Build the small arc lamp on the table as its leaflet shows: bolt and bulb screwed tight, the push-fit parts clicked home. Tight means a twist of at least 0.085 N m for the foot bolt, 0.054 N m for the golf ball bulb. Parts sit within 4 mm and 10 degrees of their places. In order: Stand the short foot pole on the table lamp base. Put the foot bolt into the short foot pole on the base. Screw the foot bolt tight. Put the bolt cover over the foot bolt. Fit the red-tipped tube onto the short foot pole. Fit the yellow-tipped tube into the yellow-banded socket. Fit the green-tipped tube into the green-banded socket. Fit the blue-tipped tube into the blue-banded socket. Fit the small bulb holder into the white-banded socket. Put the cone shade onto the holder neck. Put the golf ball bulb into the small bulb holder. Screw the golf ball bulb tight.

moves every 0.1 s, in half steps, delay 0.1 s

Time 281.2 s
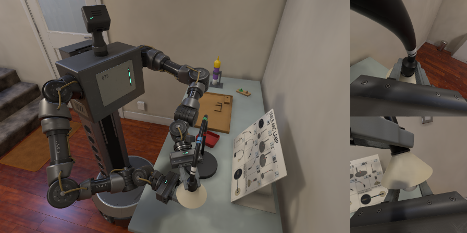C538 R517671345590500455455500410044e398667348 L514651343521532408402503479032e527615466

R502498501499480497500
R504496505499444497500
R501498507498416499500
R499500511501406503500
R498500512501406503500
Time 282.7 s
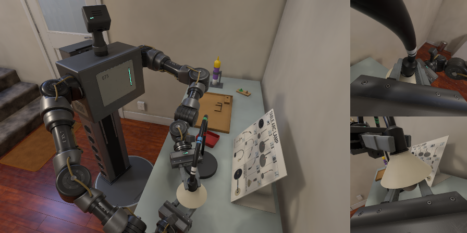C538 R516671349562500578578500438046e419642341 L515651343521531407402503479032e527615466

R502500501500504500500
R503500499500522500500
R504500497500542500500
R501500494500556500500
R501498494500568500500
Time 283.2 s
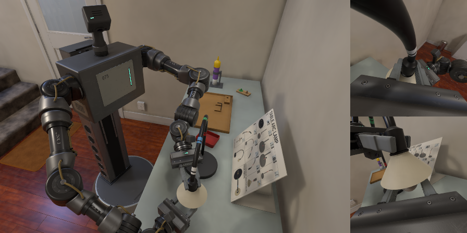C538 R517671349572500569569500428054e410643337 L515651343521532408402503479032e527615465

R504498493500578500500
R502498492500588500500e425536501
R500498491501592498500e461548518 Le499492497
R498498490501594498500
R498500490501592498500
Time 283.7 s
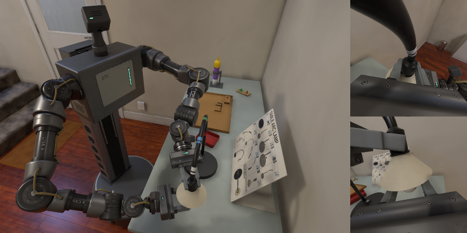C538 R518671347599500510510500401054e389650335 L515651343521532408402503479032e527614466

R498502492502584501497
R495506497502556501496
R496504498502524501500
R497502496500506500497
hold
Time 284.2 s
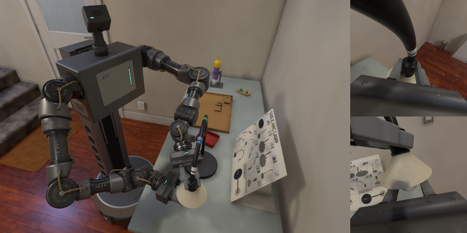C538 R517671346590500457457500410050e398667348 L515651344521532408402503479032e527614465

R502498501500500500497
hold
R500498500500500500497
L500500500
hold
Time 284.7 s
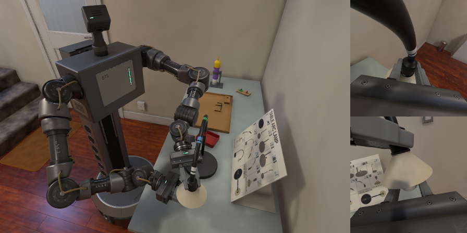C538 R517671345590500456456500410044e398667348 L515651343521531407402503479032e527614465

R500498500499494497496
R503496504499464497509
R503496506499430497500
R500498509500410500500
R499500511501406503500
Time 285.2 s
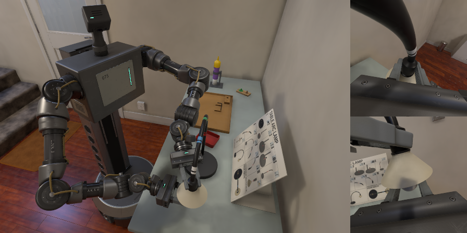C538 R518671346597498477477499403043e392660341 L515651343521531407402503479032e527614465

R498500512503408504500
R498500512503408504500
R495500509502414501500
R494500508502428501500
R494500506502436501500
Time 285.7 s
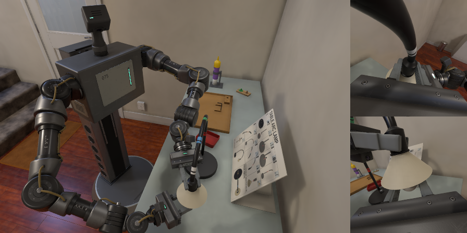C538 R517671348585500552552500415044e399645334 L515651343521531407402504479032e527614465

R495498504501450503500
R498498504499472502500
R499498502500490500510
hold
hold
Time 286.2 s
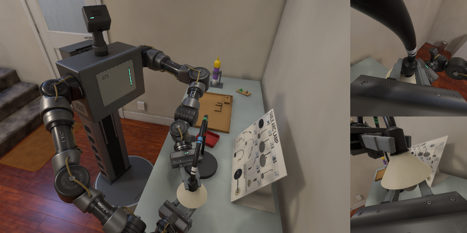C538 R517671349563500578578500437044e418642340 L515651343521531407402503479032e527614465

hold
R502502501500512500500
R503502499500532500500
R500500496500550500500
R501498494500562500500
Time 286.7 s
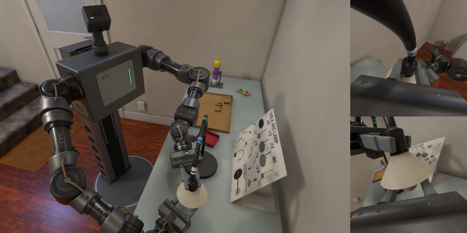C538 R517671349569500572572500431054e413642338 L515651343521532408402503479032e527614465

R502498492500572500500
R504498493500584500500e412530494
R502498492500590500500
R500498491501594498500
R497498489501594498500
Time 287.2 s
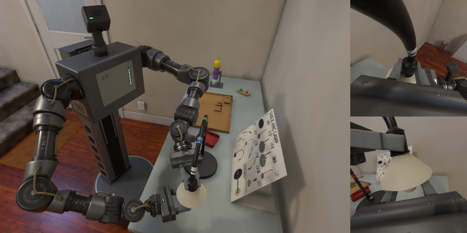C538 R518671347598500518518500402054e390649335 L515651343521532408402503479032e527614465

R497500489501592498500
R495504493502570501497
R496506498504538502496
hold
R498500499500502500497
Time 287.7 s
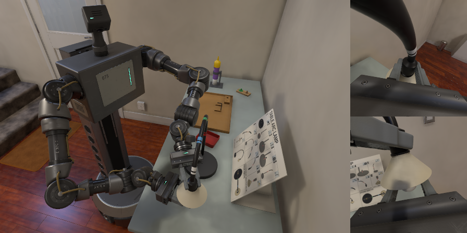C538 R517671345590500457457500410050e397667348 L515651344521532408402503479032e527614465

hold
R502500501500500500497
hold
R498500499500500500497
R498500499
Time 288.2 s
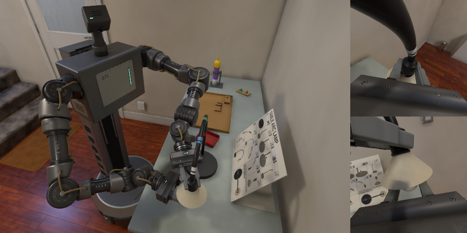C538 R517671345590500456456501410044e398668348 L515651343521531407402503479032e527614465

hold
R502498501498482499496
R504496505498446499509
R502498508498418499500e442402422
R499500511502406501500
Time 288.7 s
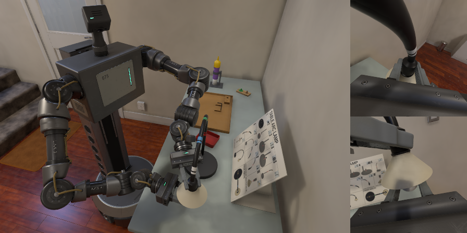C538 R518671346595499469469500405043e393663343 L515651343521531407402503479032e527614465

R498502512504406502500
R498500512503408504500
R495500509501412503500
R494498506501420503500
R494500506502432501500
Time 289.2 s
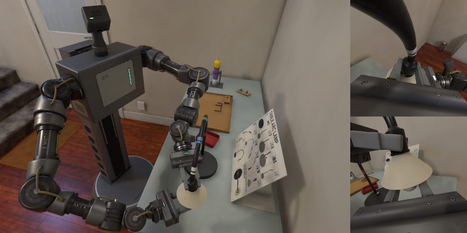C538 R517671348589500546546500411044e396645334 L515651343521531407402503479032e527614465

R497498505502442501500
R495498504500462500500
R497496501499482502510
R497498501
hold
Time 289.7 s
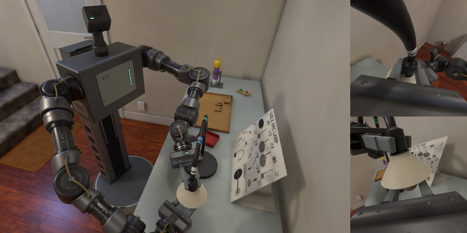C538 R516671349563500578578500437045e418642340 L515651343521531407402503479032e527614465

hold
hold
hold
hold
hold
hold
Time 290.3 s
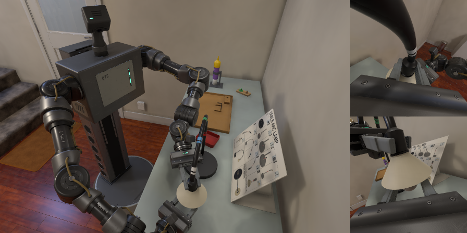C538 R516671349563500578578501437054e418642340 L515651343521532408402503479032e527614465

hold
R500502500
hold
hold
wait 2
R503500499500522500500
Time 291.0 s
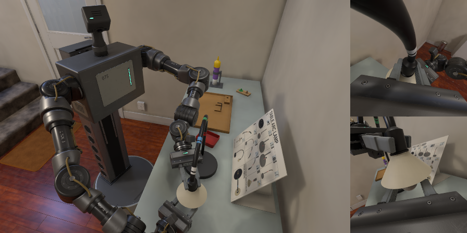C538 R516671349563500578578501437054e418642340 L515651343521532408402503479032e527614465

R505498498500544500500
R502498496500558500500
R503496495501566498500
R504498493501578498500
R504496493500588500500
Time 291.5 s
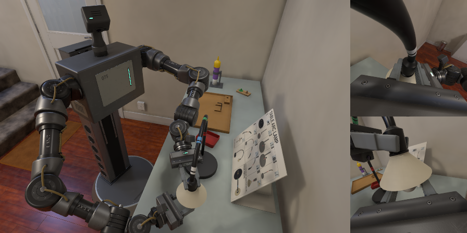C538 R518671348589500546546500411054e399645334 L515651344521532408402503479032e527614466

R500496491500592500500
R498496490501592498500
R497500489501592498500e534586559
R496502491500584500497
R496504495502556501496
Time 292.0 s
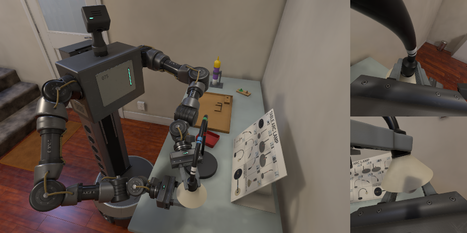C538 R518670346596499472472500404054e392659341 L515651343521532408402503479032e527614465

hold
R499500497500506500497
hold
R501500503500500500497
R501500503
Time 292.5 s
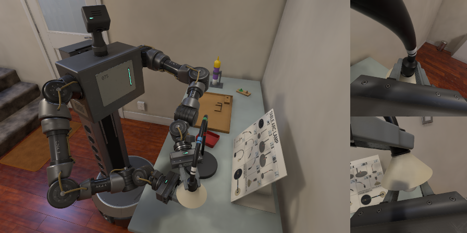C538 R517671345590500456456500410047e398668348 L515651343521532408402503479032e527614465

R500500500500500500497
hold
hold
R500498500500494500496
R503496504498464499509
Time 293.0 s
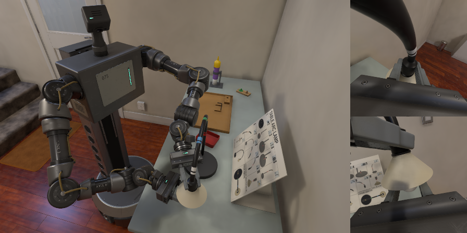C538 R518671346590500456456501410043e398668348 L515651343521532408402503479032e527614465

R505496507498430499500
R502498510500408500500
R498500512504406502500
R498500512503406504500
R498500512501410503500
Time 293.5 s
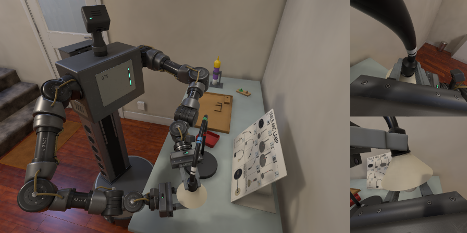C538 R518671347599499517517500401044e389652336 L515651343521531407402503479032e527614466

R495500509502416501500
R496500507502428501500
R497500505502436501500
R497498505500452500500
R498498504500474500500
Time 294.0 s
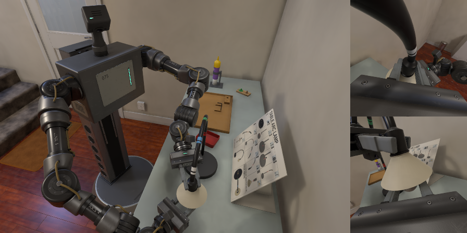C538 R517671349568499573573500432044e410643337 L515651343521531407402503479032e527614465

R497498501500490500510
hold
hold
R502500501
R504500500500510500500
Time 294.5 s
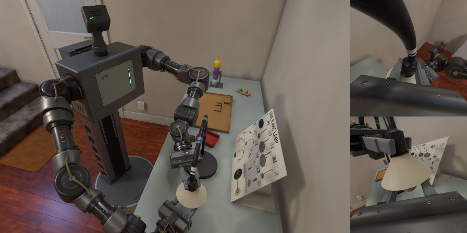C538 R516671349563499578578500437054e418642340 L515651343521532408402503479032e527614465

R504500500500532500500
R502500496500552500500
R498498495500562500500
R502498492500572500500
R504498493500582500500e413532497
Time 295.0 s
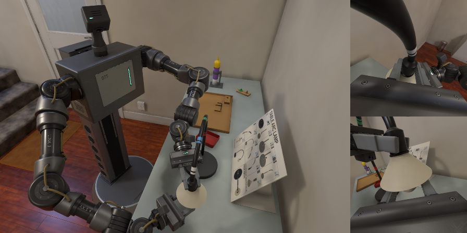C538 R518671349585500552552500415054e401645335 L515651343521532407402503479032e527614466

R503498490500590500500e442542510
R498498490501594498500
R497500489501594498500
R496500491500590500500
R497504494502572501497
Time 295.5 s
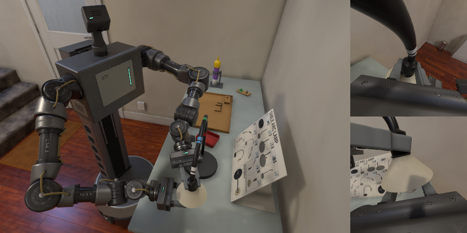C538 R518670346598499479479500402054e390657339 L515651343521532407402503479032e527614465

R496506498502538501496
R499502497500514500500
hold
R500500500500500500497
hold
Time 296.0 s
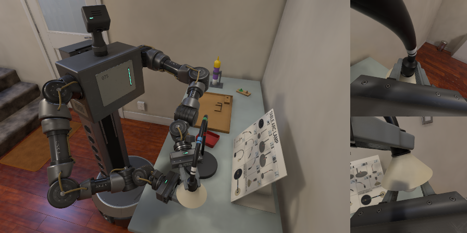C538 R517671345590500456456500410050e398668349 L515651343521532408402503479032e527614465

R500500500500500500497
hold
R500498500500500500497
hold
R502496501498480499500
R503496506499446497496
